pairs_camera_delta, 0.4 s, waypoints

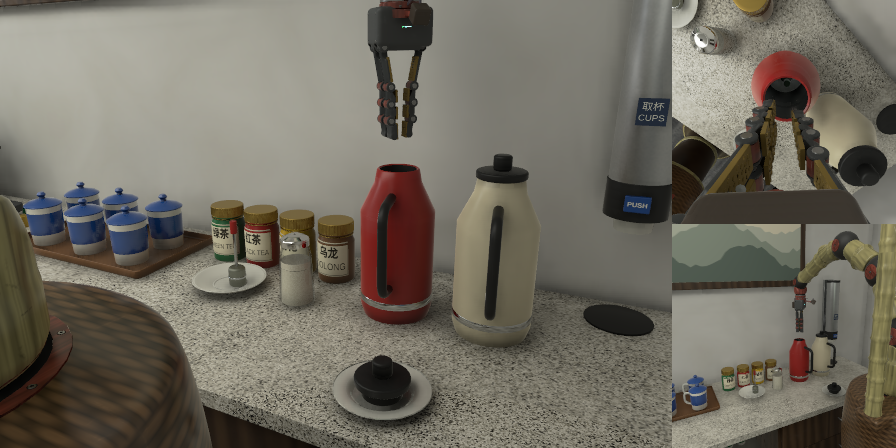R 102 -160 886, 2 95 31, 96 -11 27, 17. Camera 462, -2 -95 -31

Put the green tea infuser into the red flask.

position x=-17 y=-42 z=-43 rotation rx=-0.2 ry=-0.1 rz=+0.3 grip=+48
